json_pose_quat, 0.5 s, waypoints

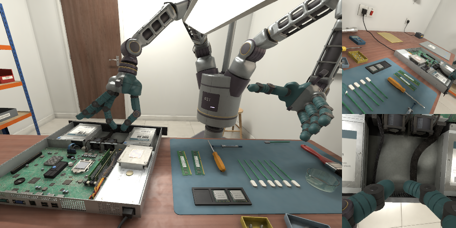R 931 -35 53, 32 12 -94, 67 -73 14, 15, tips 0 -23 232, 37 160 210, 0 20 235, -37 160 210. L 591 504 207, 97 -23 -7, -19 -91 38, 202, tips 0 120 232, 37 -117 234, 0 -117 234, -37 -117 234. Camera 1247 565 358, -70 -62 -36, -68 73 4
{"right": {"position": [0.931, -0.035, 0.053], "rotation": [0.004, 0.913, 0.370, 0.174], "gripper": 0.015, "thumb": [0.000, -0.023, 0.232], "index": [0.037, 0.160, 0.210], "middle": [0.000, 0.020, 0.235], "ring": [-0.037, 0.160, 0.210]}, "left": {"position": [0.591, 0.504, 0.207], "rotation": [0.209, 0.730, 0.057, 0.648], "gripper": 0.202, "thumb": [0.000, 0.120, 0.232], "index": [0.037, -0.117, 0.234], "middle": [0.000, -0.117, 0.234], "ring": [-0.037, -0.117, 0.234]}}

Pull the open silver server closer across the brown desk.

{"right": {"position": [0.891, -0.037, 0.049], "rotation": [0.005, 0.911, 0.376, 0.171], "gripper": 0.018, "thumb": [0.000, -0.026, 0.233], "index": [0.037, 0.166, 0.205], "ring": [-0.037, 0.166, 0.205]}, "left": {"position": [0.592, 0.504, 0.206]}}
